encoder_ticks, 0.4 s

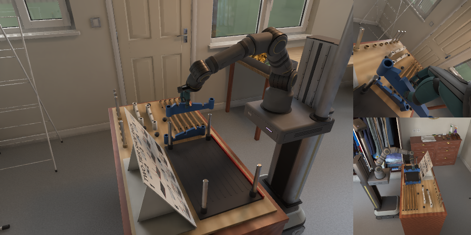R joints -28 36 -25 77 -24 75 103, 541 -14 241, 0 0 -100, 3 -100 0, 8, tips 14 30 104, 19 51 104, 3 50 102. Torso joints 586. Base. Camera 844 807 704, -26 -82 -51, -95 31 -2
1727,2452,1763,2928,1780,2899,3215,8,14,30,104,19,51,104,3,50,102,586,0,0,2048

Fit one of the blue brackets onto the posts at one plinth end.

1746,2434,1777,3001,1801,2799,3206,0,15,40,100,19,46,102,3,46,99,586,0,0,2048
